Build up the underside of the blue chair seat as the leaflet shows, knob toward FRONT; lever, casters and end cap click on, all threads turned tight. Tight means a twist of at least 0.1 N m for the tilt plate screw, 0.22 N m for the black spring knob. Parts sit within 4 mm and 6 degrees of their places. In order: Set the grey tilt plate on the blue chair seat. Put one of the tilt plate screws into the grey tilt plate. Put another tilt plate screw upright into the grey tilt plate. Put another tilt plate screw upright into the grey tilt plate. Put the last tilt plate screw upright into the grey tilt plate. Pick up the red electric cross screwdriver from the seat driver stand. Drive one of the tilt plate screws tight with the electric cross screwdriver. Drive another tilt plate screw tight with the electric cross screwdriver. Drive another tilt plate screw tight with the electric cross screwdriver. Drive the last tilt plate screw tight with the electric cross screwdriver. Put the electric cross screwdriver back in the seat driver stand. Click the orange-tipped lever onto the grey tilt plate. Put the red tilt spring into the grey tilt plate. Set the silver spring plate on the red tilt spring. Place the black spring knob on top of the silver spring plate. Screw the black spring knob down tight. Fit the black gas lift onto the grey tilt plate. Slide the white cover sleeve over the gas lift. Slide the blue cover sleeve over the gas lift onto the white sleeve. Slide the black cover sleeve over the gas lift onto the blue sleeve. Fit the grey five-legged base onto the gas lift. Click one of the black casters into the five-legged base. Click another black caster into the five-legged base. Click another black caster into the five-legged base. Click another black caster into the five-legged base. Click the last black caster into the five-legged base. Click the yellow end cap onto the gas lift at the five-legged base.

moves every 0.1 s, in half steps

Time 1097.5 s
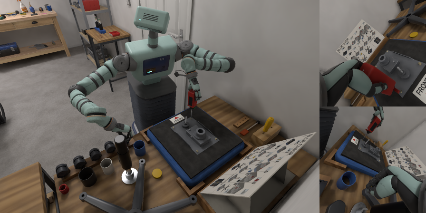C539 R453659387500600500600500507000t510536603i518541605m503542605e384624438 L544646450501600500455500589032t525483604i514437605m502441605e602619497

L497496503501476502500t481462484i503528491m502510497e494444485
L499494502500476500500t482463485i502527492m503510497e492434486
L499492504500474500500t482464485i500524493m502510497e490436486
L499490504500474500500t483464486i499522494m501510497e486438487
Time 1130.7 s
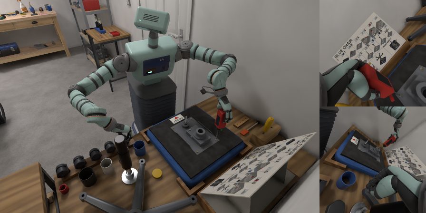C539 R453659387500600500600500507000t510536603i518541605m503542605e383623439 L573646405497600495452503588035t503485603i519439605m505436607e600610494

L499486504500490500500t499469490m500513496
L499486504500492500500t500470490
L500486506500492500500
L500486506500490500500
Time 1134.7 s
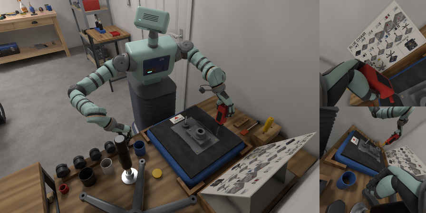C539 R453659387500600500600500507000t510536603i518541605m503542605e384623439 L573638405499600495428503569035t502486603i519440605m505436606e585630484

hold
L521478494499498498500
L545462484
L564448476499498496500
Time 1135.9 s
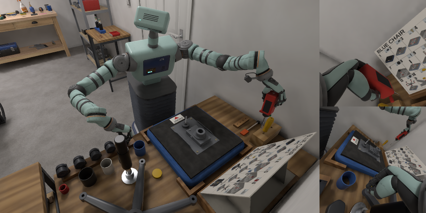C539 R453659387500600500600500507000t510536603i518541605m503542605e383623439 L621616398509599493423512563035t503486604i519440605m505436606e590607484

L604494532497494497500
L601504537497494497500t507468490m499512496
L596514542496496499500
L594524547496496501500
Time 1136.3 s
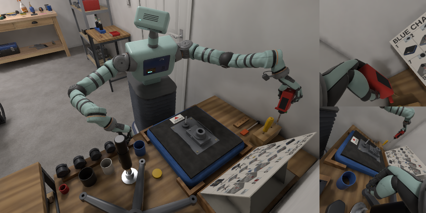C539 R453659387500600500600500507000t510536603i518541605m503542605e383623439 L644619406510599491421513560035t501485603i519440605m505436606e596605489

L590534548499496502500
L578546551499496504500
L563558556498496507500
L543568561498498509500e536540548
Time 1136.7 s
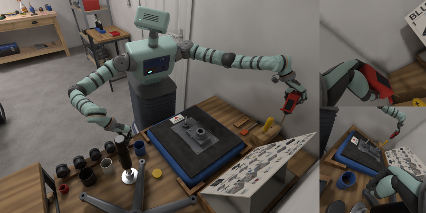C539 R453659387500600500600500507000t510536603i518541605m503542605e383623439 L660632417506599490419510557035t501485603i519440605m505436606e601609496

L528570565499498511500
L515554554500498508500
L504534536500500506500
L497514519
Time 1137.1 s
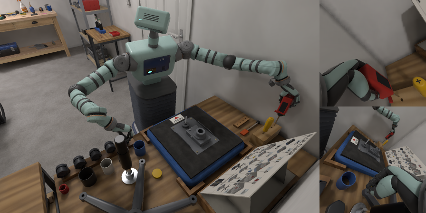C539 R453659387500600500600500507000t510536603i518541605m503542605e383623439 L663644427500599490418506557035t501485603i519440605m505436606e608618508

hold
hold
hold
hold
Lt510468491
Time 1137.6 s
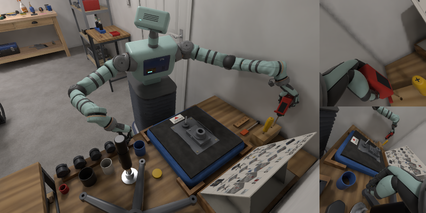C539 R453659387500600500600500507000t510536603i518541605m503542605e384623439 L663644427500600490418506557035t501485603i519440605m505436606e608619508

hold
L495492503
hold
hold
hold
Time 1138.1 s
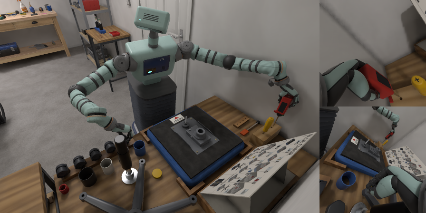C539 R453659387500600500600500507000t510536603i518541605m503542605e384623439 L662644427500600490418506557035t502485603i519440605m505436606e608619509

L499500504503500503500
L500508506505500505500
L497508505
L497506505
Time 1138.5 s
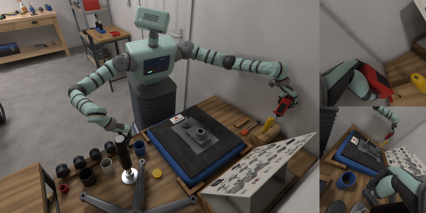C539 R453659387500600500600500507000t510536603i518541605m503542605e384623439 L663646427498600493418502557035t502485603i519440605m505436606e608619507

L497508505
L497508503
L497502503
hold
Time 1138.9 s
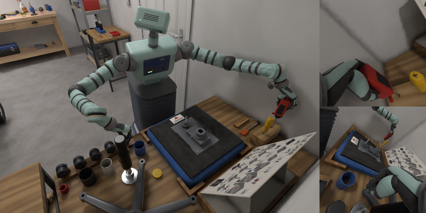C539 R453659387500600500600500507000t510536603i518541605m503542605e384623439 L662648428498600493418502557035t502485603i519440605m505436606e608620508

hold
L497510503
L497526503
L499536502
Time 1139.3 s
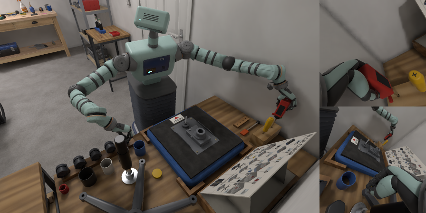C539 R453659387500600500600500507000t510536603i518541605m503542605e384623439 L662650427498600492418503557035t502485603i519440605m505436606e608621508

L499554502500500500500
L502568501t513468491m499514496
L508552498
L499516502
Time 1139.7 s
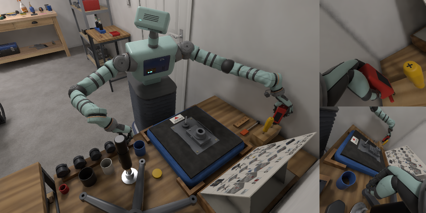C539 R453660387500600500600500507000t510536603i518541605m503542605e384624438 L663661427498600492418503557036t504486604i519439605m504436606e607626508

L494498508t507467490m500513496
hold
L497496503
L498498501t504467490i499520494
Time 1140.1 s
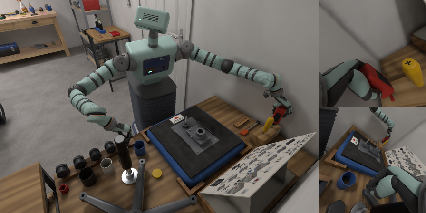C539 R453659387500600500600500507000t510536603i518541605m503542605e383623439 L662662428498600492418503557036t506486604i518439605m504437606e607627509

hold
L499494502t503475494i499515496m500509497
Lt502492499i499505499m500504499
Lt502501500i500499500m500501500
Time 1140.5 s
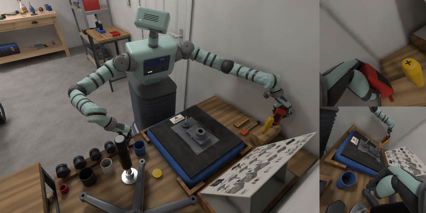C539 R453659387500600500600500507000t510536603i518541605m503542605e383623439 L663663427498600492418503557036t504486604i519439605m504436606e607627509

L497494503t502501500i500498500m500499500
Lt502501500i500498500m500498500
Lt501501500i500498500m500497500
Lt502505500i500495500m500495500
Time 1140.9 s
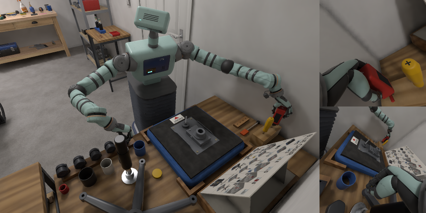C539 R453659387500600500600500507000t510536603i518541605m503542605e384623439 L662662427498600492418503557041t506489604i519436605m504434606e607627509

Lt504509500i500490500m500491499
Lt505511500i499486500m500487499
Li499490500m500492500
Lt503504501m500496500
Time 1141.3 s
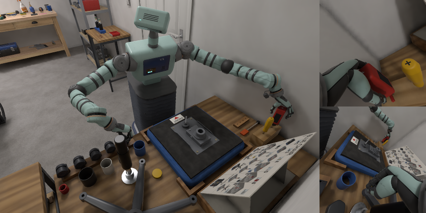C539 R453659387500600500600500507000t510536603i518541605m503542605e384623439 L662662427498600492418503557065t511500604i518423606m504422605e607627509

hold
hold
Lt501499500
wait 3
R514490527500504500500 L499484502
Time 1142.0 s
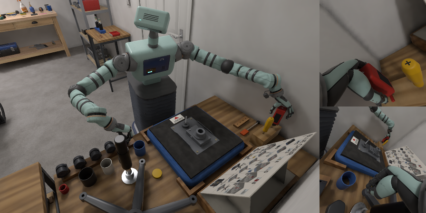C539 R454659388500600500600500506000t510536603i518541605m503542605e384623439 L662662427498600492418503557066t513500605i518422605m504421605e607627509

R528484557500508500500 L499466502
R537478577500510500500 L497442505
R542476588500512500500 L494428502
R537480575500510500500 L482438480
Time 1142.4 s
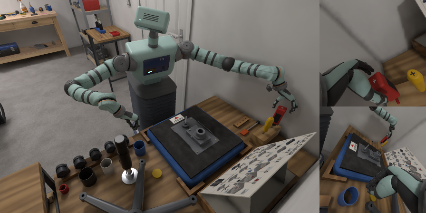C539 R462655405499600499600501498000t510536603i518541605m503542605e379619442 L662650427498600492418503557066t513500605i518422605m504421605e607622508

R524486551501506498500 L466458457502498501500
R511492526501504498500 L434482456502496501500
R502496508502502499500 L406498467502496499500
L400500473500500500500
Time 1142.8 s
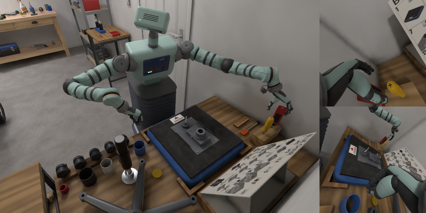C539 R464654409500600500600500495000t510536603i518541605m503542605e377617443 L646647417498600493417502555066t513500605i518422605m504421605e604622502

L402498475e489518490
L419498485498502501500
L443498495498504501500
L469500500
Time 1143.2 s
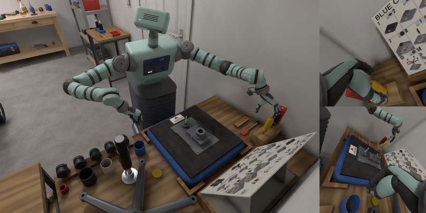C539 R464654409500600500600500496000t510536603i518541605m503542605e377617443 L631647414498600492418503557066t513500605i518422605m504421605e603626502

hold
hold
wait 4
L501498502
hold
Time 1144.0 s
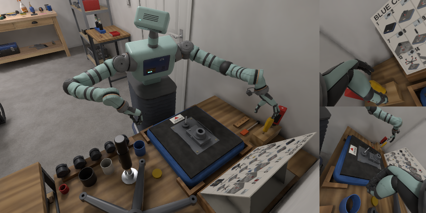C539 R464654409500600500600500496000t510536603i518541605m503542605e377617443 L630647413498600492418503557066t513500605i518422605m504421605e603626502

hold
B500499501
B502491504
B506477510
B509463517
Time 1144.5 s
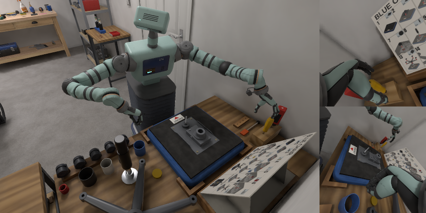C539 R464653407499600499600501497000t510536603i518541605m503542605e375617439 L630648414497600492417502556066t513500605i518422605m504421605e600626501

B512454521
B513450522
B511454520
B509464516
